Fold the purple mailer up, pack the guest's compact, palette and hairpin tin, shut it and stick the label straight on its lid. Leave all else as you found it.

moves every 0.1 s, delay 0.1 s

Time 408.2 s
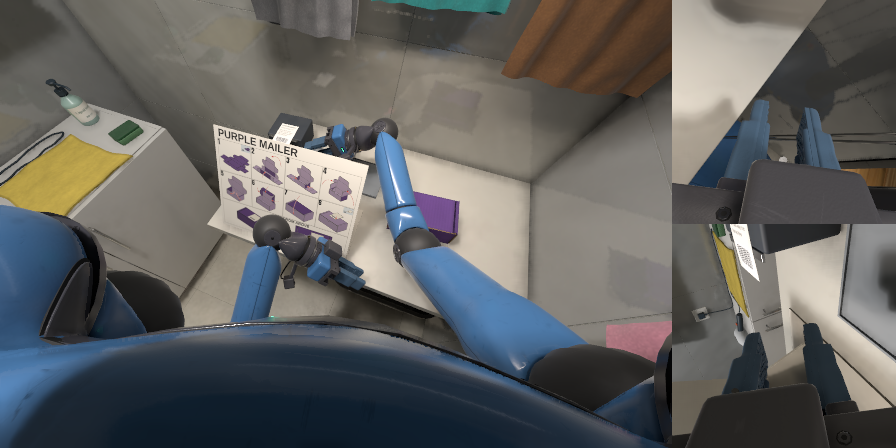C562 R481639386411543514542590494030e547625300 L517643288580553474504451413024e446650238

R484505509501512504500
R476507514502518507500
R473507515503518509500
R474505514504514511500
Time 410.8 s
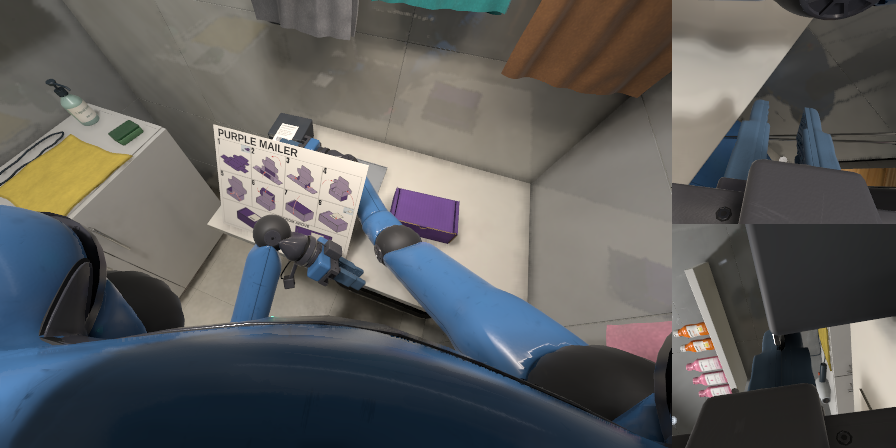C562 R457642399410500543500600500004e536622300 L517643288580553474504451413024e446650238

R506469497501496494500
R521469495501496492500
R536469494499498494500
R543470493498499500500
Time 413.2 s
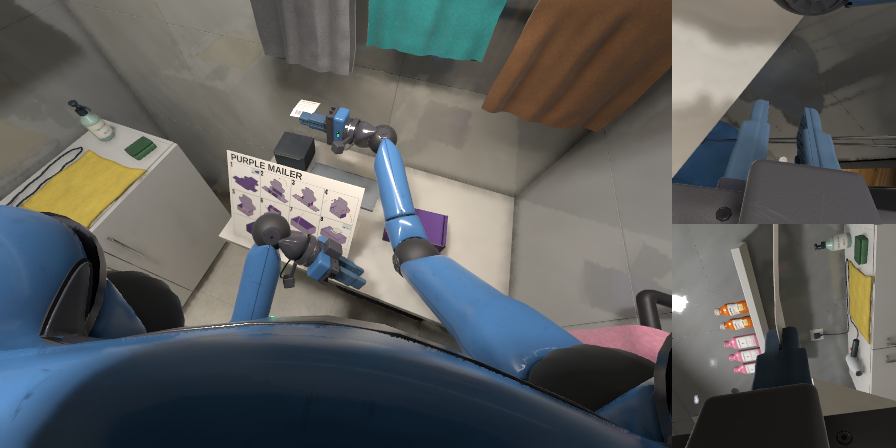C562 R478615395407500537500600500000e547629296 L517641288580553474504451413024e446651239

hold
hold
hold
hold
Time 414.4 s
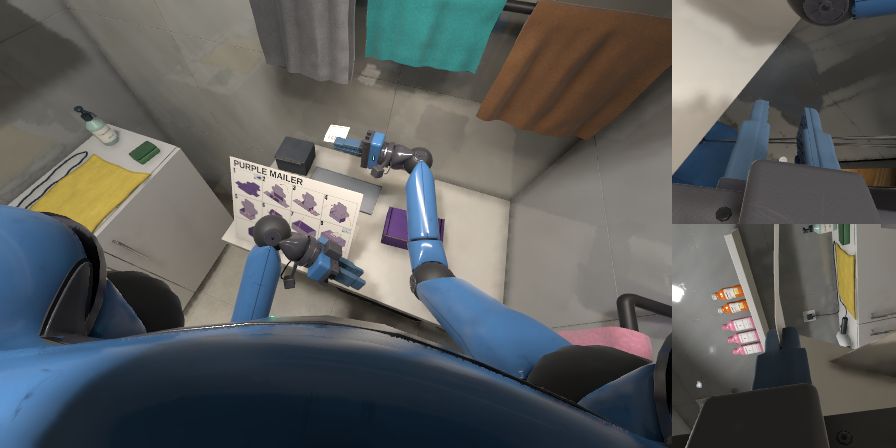C562 R507628379405503531501600495000e560641280 L517643288580553474504451413024e445650238

R547519463497500499500 L503500502500498501500
R546519462498501499500 L520504517499491509500
R546519461498502499500 L537509533497484518500
R546519461497502499500 L545510541497480521500
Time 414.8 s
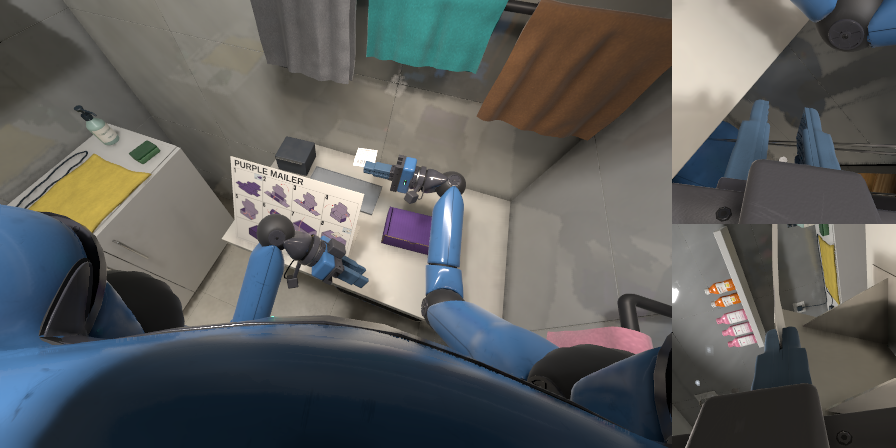C562 R525635366405505532503600492000e565646270 L521644292579558478512451414024e446651242

R547518462497501499500 L547510542497479522500
R547515462497501498500 L545509542497479522500
R546514460498502498500 L543509542497479522500
R544519460498502500500 L540510543497480521500
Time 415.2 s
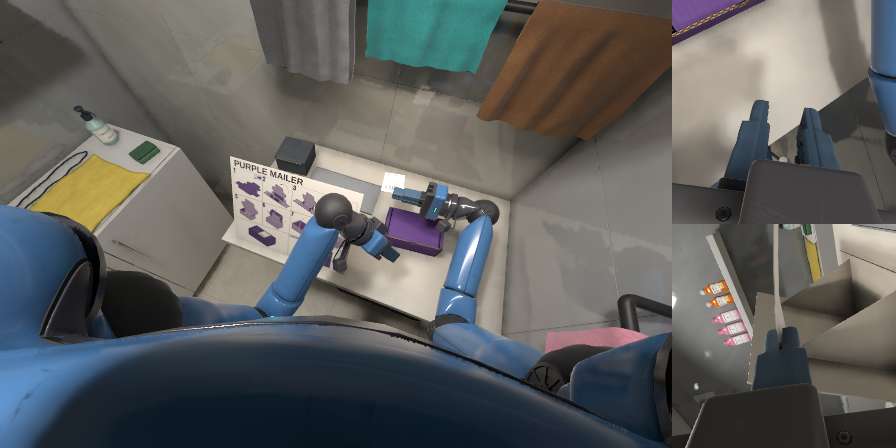C562 R548643347407509535505599487000e567650254 L543649311557582497556459428024e468648270

R541526460499503502500 L538511543497480519500
R533534463500503505500 L537511544497480519500
R525538468500503507500 L535511543496481519500
R514526479500502505500 L528507537496484517500
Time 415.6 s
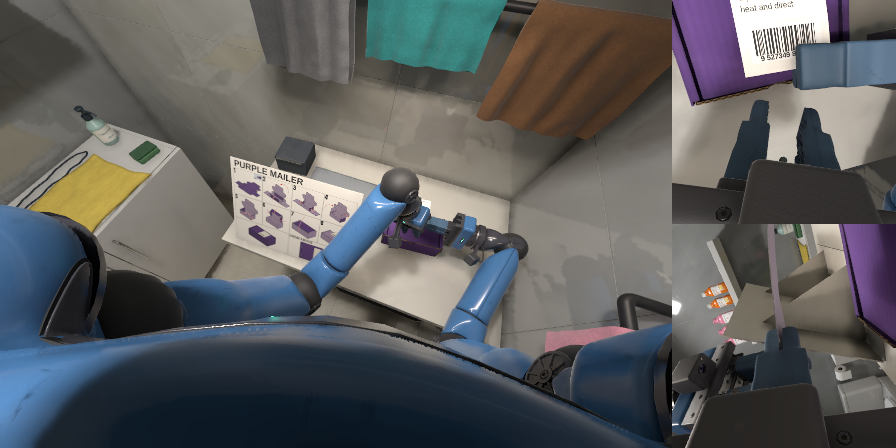C562 R565655332409505542499599487000e566651247 L559655328528596502583476449026e491636285

R500500500500500500500 L500500500500500500500
R495497498500498499500 L495498498503501495500
L497501498502498499503
hold
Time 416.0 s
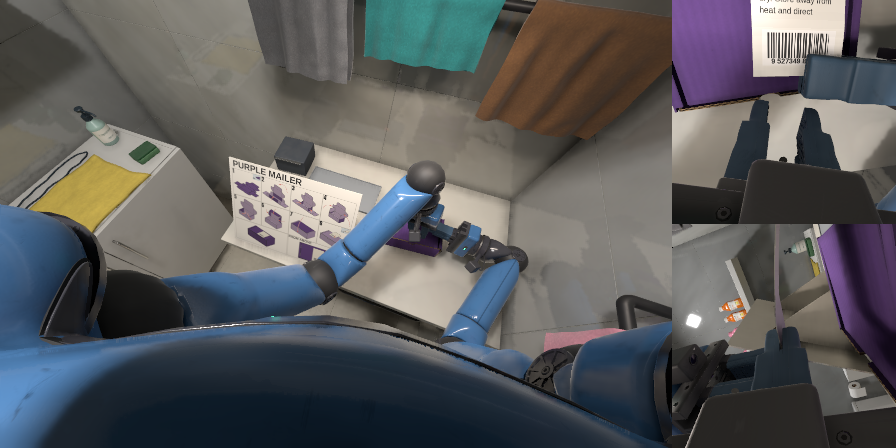C562 R568658333412502548496599487000e566651246 L562657328521598496585480452024e494634286

R501500500500498500500
hold
R501504500 L499500501500502499500
R500510500 L495498501500504496500
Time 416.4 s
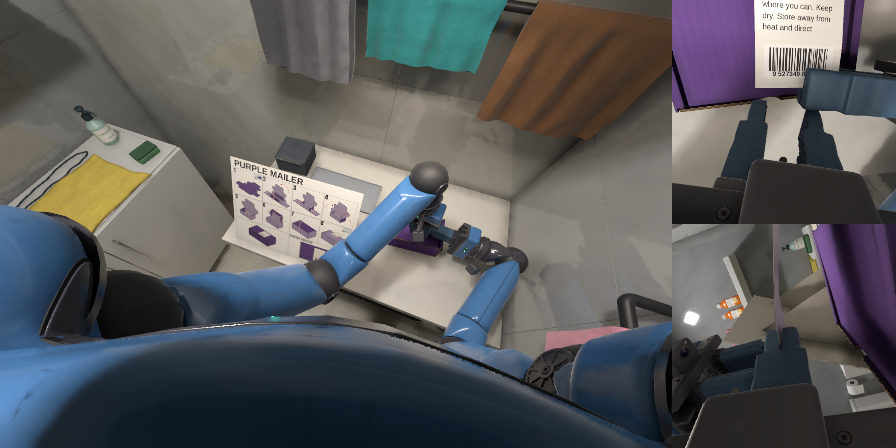C562 R567658333411502546496599487000e566651246 L562657328521598498586481452027e492635285

R500510498500498500500 L494496502500504496500
R499505496500496500500 L498495503
R498502492500495500500 L506495511500498502500
R498501489499495501500 L514496522500493507500
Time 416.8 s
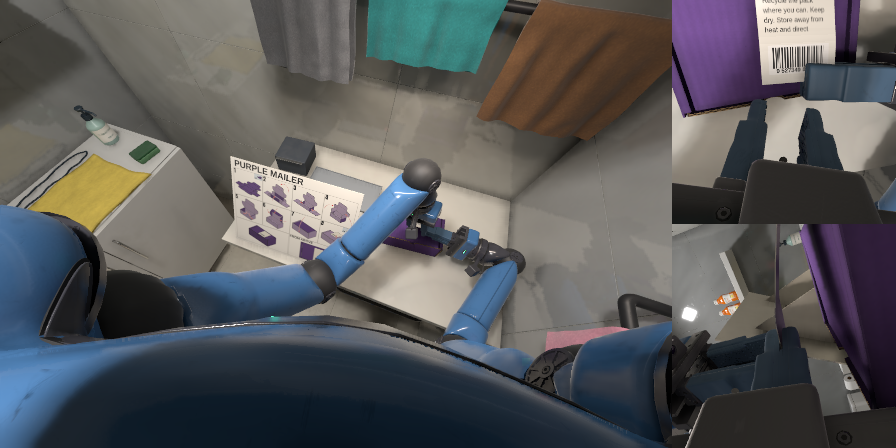C562 R568661331409502542496599487000e568651248 L562656329525597497583478449027e493634287

R498500490499496501500 L519498530500489510500
L520500532500487512500
L515502527500487512500
L510502518501487511500
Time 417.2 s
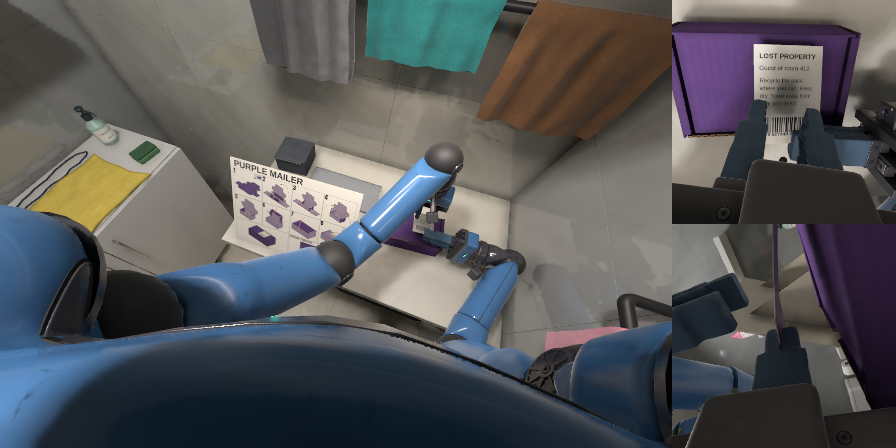C562 R567662328408502538496599486000e567651247 L569656342509600499593491464027e505620296

L505502509501491508500
hold
hold
L499499500
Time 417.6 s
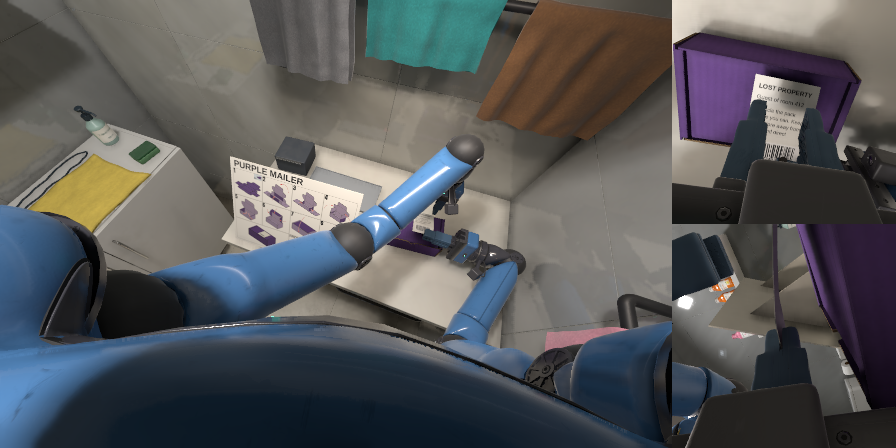C562 R567662328408502538496599486000e567651247 L571656346500600500596500473027e509615298

hold
hold
hold
L501499500
hold
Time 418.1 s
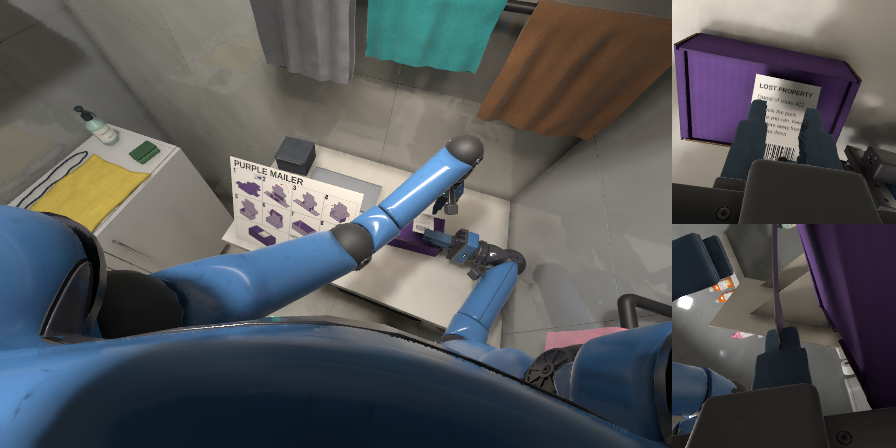C562 R567661328408502538496599486000e567651247 L571656346500600500596500473027e509615298

hold
R501500500 L500501500
R501503499499500500500 L500508499
R501506499498500500500 L499516498
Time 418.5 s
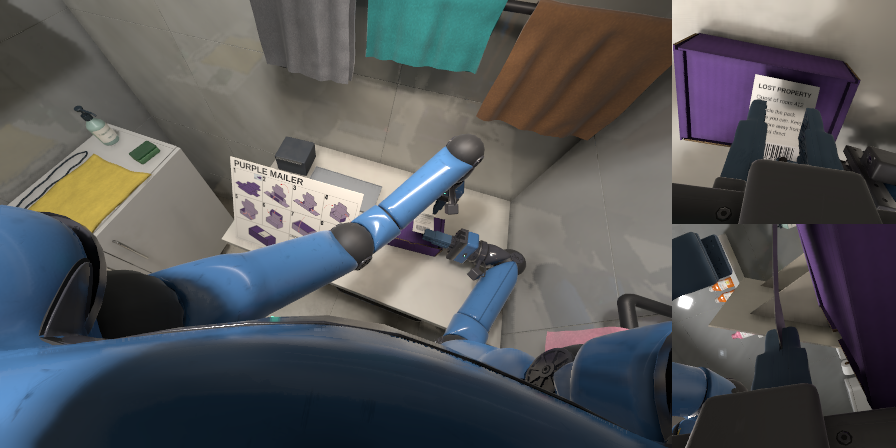C562 R567662328408502538496599486000e567651248 L571657346500600501596500473027e509615298

R500507499 L499522498
R500507500 L500524499
R500505500 L500521500
R500502500 L500516500
